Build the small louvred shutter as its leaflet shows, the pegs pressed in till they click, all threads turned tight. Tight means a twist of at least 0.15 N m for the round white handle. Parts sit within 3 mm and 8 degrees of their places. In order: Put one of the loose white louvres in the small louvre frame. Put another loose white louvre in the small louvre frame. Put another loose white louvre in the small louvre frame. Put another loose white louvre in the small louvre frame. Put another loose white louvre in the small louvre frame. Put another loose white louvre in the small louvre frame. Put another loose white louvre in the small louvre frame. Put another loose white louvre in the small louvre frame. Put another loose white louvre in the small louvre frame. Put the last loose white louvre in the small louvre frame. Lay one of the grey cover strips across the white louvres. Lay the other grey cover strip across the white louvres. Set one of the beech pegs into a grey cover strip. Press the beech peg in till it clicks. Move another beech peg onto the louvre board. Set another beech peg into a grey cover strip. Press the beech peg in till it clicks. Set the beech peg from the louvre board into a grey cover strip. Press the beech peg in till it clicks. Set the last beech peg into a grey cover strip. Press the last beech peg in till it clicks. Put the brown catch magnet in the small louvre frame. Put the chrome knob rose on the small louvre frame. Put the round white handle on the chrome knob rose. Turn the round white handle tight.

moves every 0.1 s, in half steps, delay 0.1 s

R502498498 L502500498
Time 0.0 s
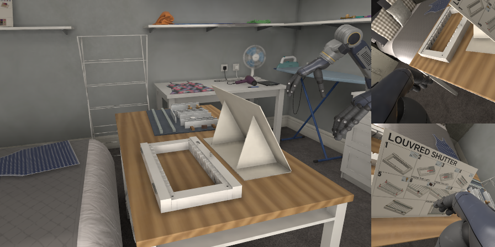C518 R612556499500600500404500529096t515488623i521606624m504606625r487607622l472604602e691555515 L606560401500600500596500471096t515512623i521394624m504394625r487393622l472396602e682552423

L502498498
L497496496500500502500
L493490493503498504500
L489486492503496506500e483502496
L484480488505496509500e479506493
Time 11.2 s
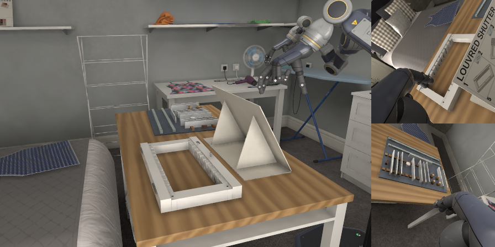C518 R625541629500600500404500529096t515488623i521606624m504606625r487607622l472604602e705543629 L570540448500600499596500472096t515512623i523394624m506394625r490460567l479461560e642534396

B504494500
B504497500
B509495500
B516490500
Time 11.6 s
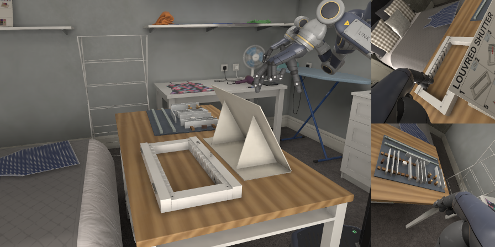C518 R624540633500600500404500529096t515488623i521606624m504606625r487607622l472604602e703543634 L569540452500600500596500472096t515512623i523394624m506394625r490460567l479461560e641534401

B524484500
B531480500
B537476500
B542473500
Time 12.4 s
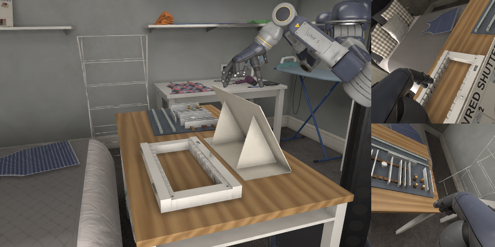C518 R597540663500600500404500529096t515488623i521606624m504606625r487607622l472604602e675543667 L542541481500600500596500472096t515512623i523394624m506394625r490460567l479461560e612534434

B557463500
B557463500
B557463500
B555464500
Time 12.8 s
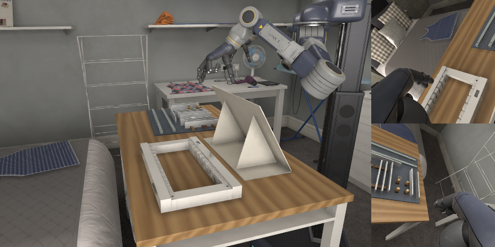C518 R580540684500600500404500529096t515488623i521606624m504606625r487607622l472604602e660543684 L525541502500600500596500472096t515512623i523394624m506394625r490460567l479461560e597534451

B553466500
B549469500
B545471500
B540474500
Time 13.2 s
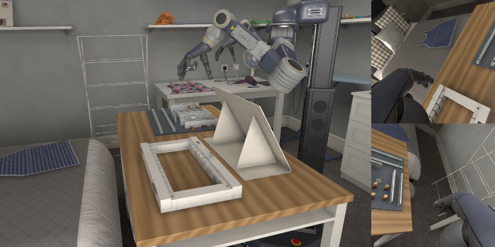C518 R562541705500600500404500529096t515488623i521606624m504606625r487607622l472604602e642543705 L507541524500600500596500472096t515512623i523394624m506394625r490460567l479461560e579534472

B534478500
B528482500
B522486500
B515491500
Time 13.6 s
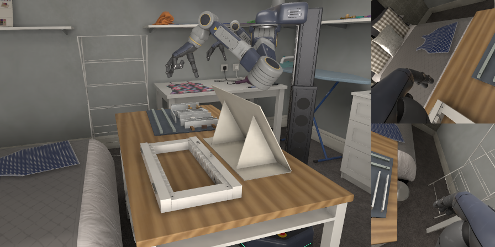C518 R550541720500600500404500529096t515488623i521606624m504606625r487607622l472604602e630543720 L495541538500600499596500472096t515512623i523394624m506394625r490460567l479461560e567534486

B507496500
hold
hold
hold
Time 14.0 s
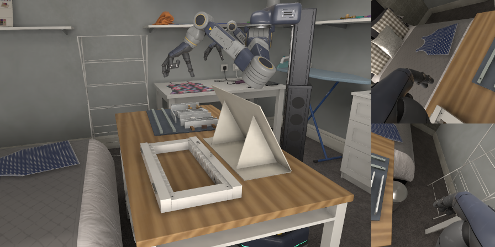C518 R546541723500600500404500529096t515488623i521606624m504606625r487607622l472604602e627544723 L491541542500600500596500472096t515512623i523394624m506394625r490460567l479461560e564534490

hold
hold
hold
hold
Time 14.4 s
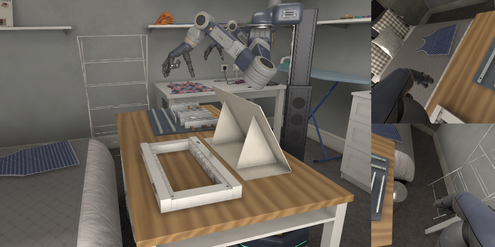C518 R547540723500600500404500529096t515488623i521606624m504606625r487607622l472604602e627543723 L492541541500600500596500472096t515512623i523394624m506394625r490460567l479461560e564534490

hold
L499498533500496500500t500495501i500508501m500505500
L492496570500492500500t500488501i500515501m500512500
L486494599500488500500t500488501i501514500m500512500
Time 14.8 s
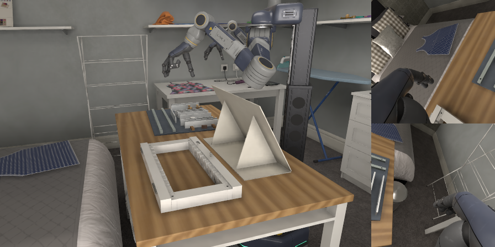C518 R547540722500600500404500529096t515488623i521606624m504606625r487607622l472604602e627543723 L492540544500600500596500473096t515511623i523397625m506395625r490460567l479461560e562533490

L483496618500486500500t500487500i501511500m500512500e392456534
L483508624500486500500t500488500i500512500m500512500e386456551
L487520621500484502500t500487500i500513500m500512500e390470566
L488540613500482502500t500488500i500512500m500512500e402490579
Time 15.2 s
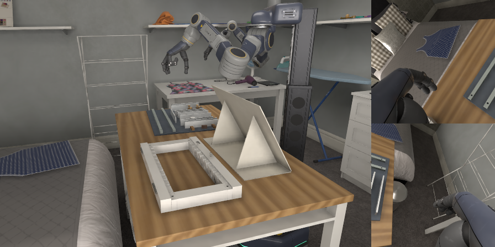C518 R546540723500600500404500529096t515488623i521606624m504606625r487607622l472604602e627543723 L488541568501600499598499482065t515494624i524415625m506412625r490460567l479461560e539524498

L487560607502482502500t500489500i500512500m500512500e419508584
L488576599502484500500t500490500i500512500m500512500e436522586
L490586588500484500500t500491500i500511500m500512500e451532580
L491594580500484502500t500490500i500506500m500511500e465538578
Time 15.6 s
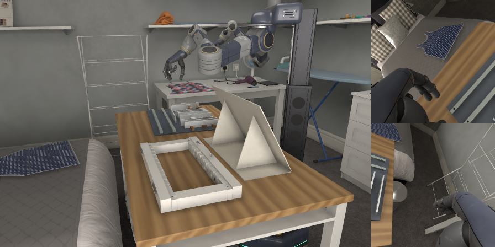C518 R547540723500600500404500529096t515488623i521606624m504606625r487607622l472604602e627543723 L485553593501600500600499495035t515480624i524432626m506428625r490460567l479461560e521525517

L491598576502486502500t500491500i500503500m500505500e475542576
L492602572502486500500t500496500m500504500e483546577
L492604570500484500500t500500499i500501500m500501500e489546580
L492604570500484502500t500496499i499503499m500504499r500500498l500499499e496544581
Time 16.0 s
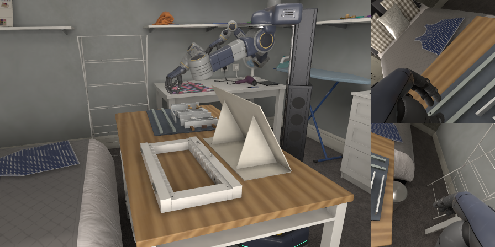C518 R547540723500600500404500529096t515488623i521606624m504606625r487607622l472604602e627544723 L482575611501600500600499507017t515470625i524438626m506437626r490460567l479461560e514534534

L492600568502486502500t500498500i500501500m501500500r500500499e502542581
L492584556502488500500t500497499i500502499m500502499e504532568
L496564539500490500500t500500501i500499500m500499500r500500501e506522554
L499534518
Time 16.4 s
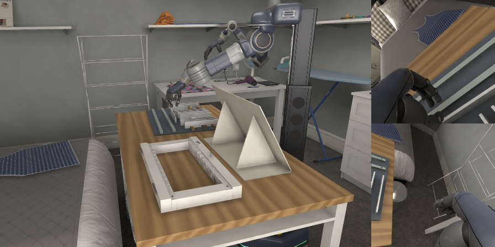C518 R547541723500600500404500529096t515488623i521606624m504606625r487607622l472604602e627544723 L481597626500600500598500518012t515467624i524440625m506439625r490460565l479460559e514542552

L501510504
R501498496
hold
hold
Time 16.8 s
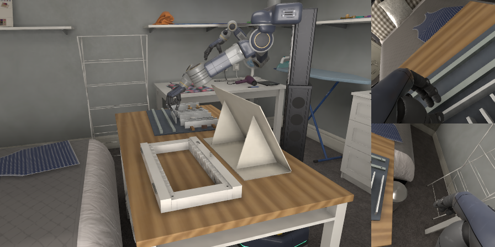C518 R547540723500600500404500529096t515488623i521606624m504606625r487607622l472604602e627543723 L480601629500600499598500520013t515468625i523439625m506439625r490460566l479460559e515544556

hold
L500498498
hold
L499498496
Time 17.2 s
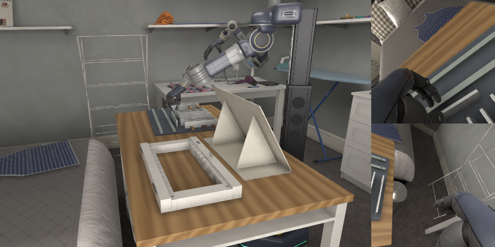C518 R547541723500600500404500529096t515488623i521606624m504606625r487607622l472604602e627543723 L480601629500600499598500520013t515468625i523439625m506439625r490460566l479460559e515544555

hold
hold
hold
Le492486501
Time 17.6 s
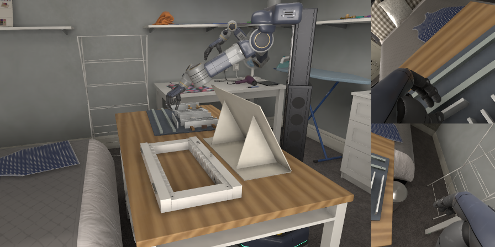C518 R547540723500600500404500529096t515488623i521606624m504606625r487607622l472604602e627543723 L480601628500600500598500520013t515468625i523439625m506439625r490460566l479460559e515544555

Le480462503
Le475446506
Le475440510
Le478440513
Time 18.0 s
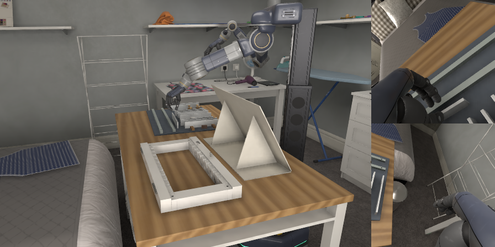C518 R547540723500600500404500529096t515488623i521606624m504606625r487607622l472604602e627543723 L480601628500600499598500520013t515468625i523439625m506439625r490460566l479460559e511537556

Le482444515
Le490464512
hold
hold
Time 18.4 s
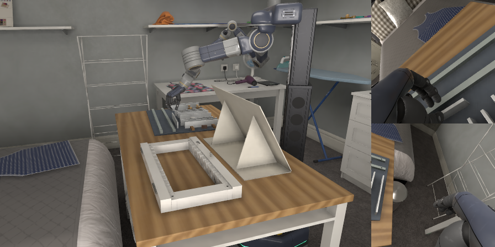C518 R547541723500600500404500529096t515488623i521606624m504606625r487607622l472604602e627543723 L480601628500600500598500520013t515468625i523439625m506439625r490460566l479460559e507526559

L501498494
L506498473
L511498448e501494451
L514498427e504492433
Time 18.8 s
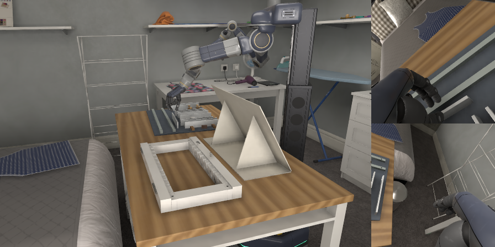C518 R547541723500600500404500529096t515488623i521606624m504606625r487607622l472604602e627543723 L481601625500600499598500520013t515468625i523439625m506439625r490460566l479460559e508526556

L514496417e509490422
L513496425502502500500e512488428
L512498442e512492446
L508498469e506494475
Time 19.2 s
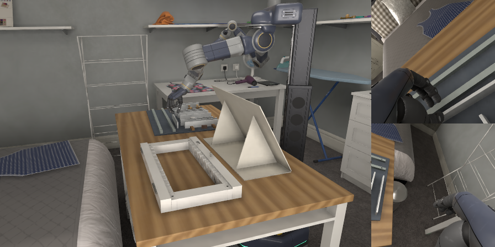C518 R547540723500600500404500529096t515488623i521606624m504606625r487607622l472604602e627544723 L483601609500600501598500519013t515468625i523439625m506439625r490460566l479460559e509523541

hold
L502500498
hold
L502502498
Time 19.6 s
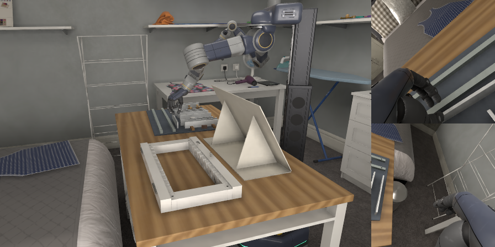C518 R547541723500600500404500529096t515488623i521606624m504606625r487607622l472604602e627543723 L484601606500600500598500519013t515468625i523439625m506439625r490460566l479460559e510522537

L501516496
L499532496
L499540496
L501540496
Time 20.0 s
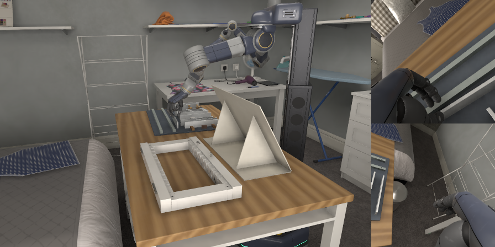C518 R547540723500600500404500529096t515488623i521606624m504606625r487607622l472604602e627543723 L483607606500600500598500519013t515468625i523439625m506439625r490460566l479460559e511526537

L499530496e501514510
L502520498e499506510
L502510498
hold
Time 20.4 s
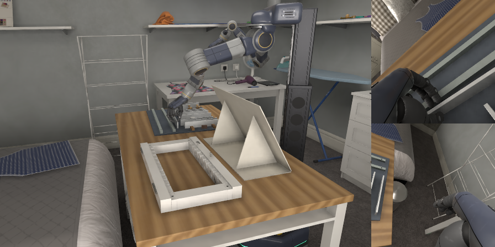C518 R547540723500600500404500529096t515488623i521606624m504606625r487607622l472604602e627543723 L483612605500600500598500519013t515468625i523439625m506439625r490460566l479460559e511528538

hold
Lt500494499i500503500m500504500
Li500504500
Lt500494500i500504500m500505500
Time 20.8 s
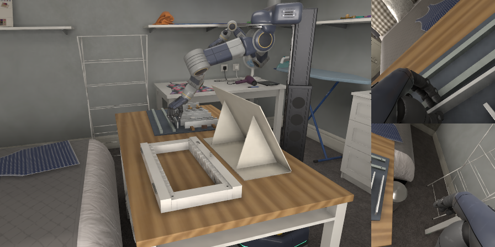C518 R547540723500600500404500529096t515488623i521606624m504606625r487607622l472604602e627543723 L483612605500600500598500519009t515465624i523441625m506441625r490460566l479460559e511528538

Lt500496500i500504500m500505500
Lt500501500i500504500m500505500
Lt500498499i500501500m500501499
Lt500492497i500501499m500501498r500500499
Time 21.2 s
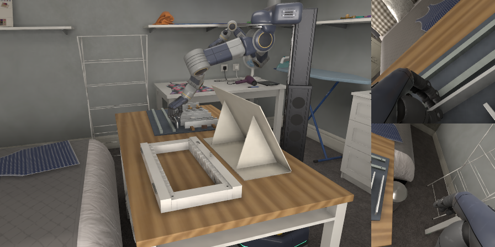C518 R547540723500600500404500529096t515488623i521606624m504606625r487607622l472604602e627543723 L483612605500600500598500519004t515464625i524445625m506445626r490460566l479460559e511528538

Lt501487496i499502499m500502498r500500497l500500498
L502494500t501487496i499504498m500505498
L502470500i499505498r500500497l501500497
L501438496498500500500t501490497r500500497
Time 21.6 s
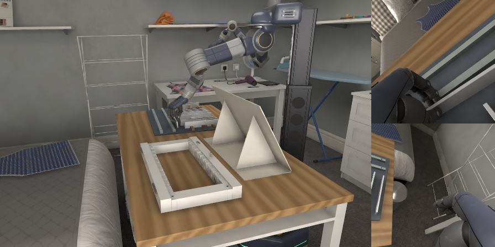C518 R547540723500600500404500529096t515488623i521606624m504606625r487607622l472604602e627543723 L483611606500600500598500519001t515460624i524444625m507444625r490460563l479460557e511528538

L500410484498504498500r500500497l501499498e495442477
L499398468497510496500r500500497l500500498e503428451
L499408436497520492500e525422418
L496426406494532487500r500499497l500500498
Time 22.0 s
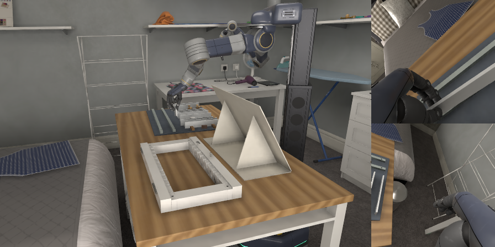C518 R547541723500600500404500529096t515488623i521606624m504606625r487607622l472604602e627544723 L483591601502600499599498513001t515461624i524444625m507444625r491460560l479460554e511517532

L497436393491536483500
L498438391491536483500e577424404
L498442389492538485500r499499499l500499498e585426419
L496448389492538485500
